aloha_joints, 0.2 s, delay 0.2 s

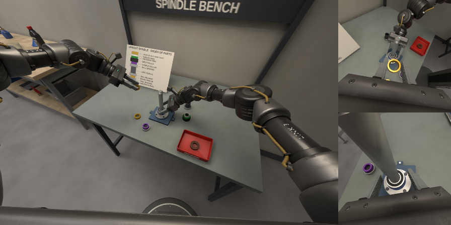R joints 80 6 -108 53 -23 29 -112, 662 73 74, 6 76 -64, 100 -8 0, 70. L joints 107 39 -120 76 -25 47 -110, 652 200 253, 7 -76 -64, -100 -8 0, 35. Torso joints 751. Camera 129 3 626, 67 3 -74, 4 -100 0
[1.860, 0.673, -2.103, 1.331, -0.433, 0.827, -1.927, 0.31, 1.404, 0.097, -1.892, 0.927, -0.407, 0.507, -1.948, 0.63, 0.751]

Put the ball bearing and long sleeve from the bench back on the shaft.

[1.836, 0.612, -2.060, 1.344, -0.426, 0.761, -1.874, 0.22, 1.437, 0.216, -1.881, 1.063, -0.418, 0.482, -1.949, 0.67, 0.751]
